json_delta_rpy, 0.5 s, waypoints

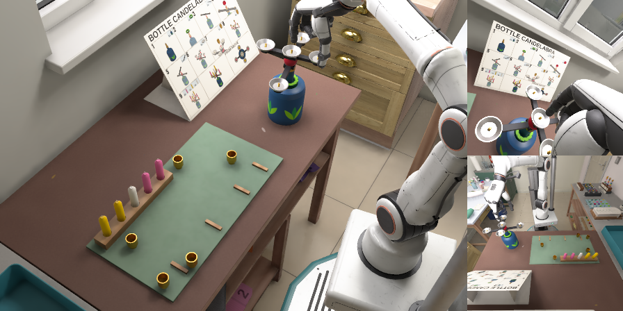R 419 -306 1079, 0 3 -100, 79 -62 -1, 71, tips 22 4 176, 21 132 178, 9 61 106, -14 58 93, -30 56 84. Camera 188 834 1934, 24 -62 -75, -93 -37 1

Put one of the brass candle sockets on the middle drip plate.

{"arm": {"position": {"x": 57.4, "y": 98.4, "z": -20.0}, "rotation": {"roll": -0.3, "pitch": -0.1, "yaw": 5.5}, "grip": 0.28, "thumb": {"thumb_x": 0.0, "thumb_y": 22.2, "thumb_z": 0.0}, "index": {"index_x": 0.0, "index_y": -23.7, "index_z": -0.1}, "middle": {"middle_x": 0.0, "middle_y": 0.0, "middle_z": -0.1}, "ring": {"ring_x": -0.1, "ring_y": 0.1, "ring_z": -0.8}, "little": {"little_x": 0.3, "little_y": 0.0, "little_z": 0.2}}}
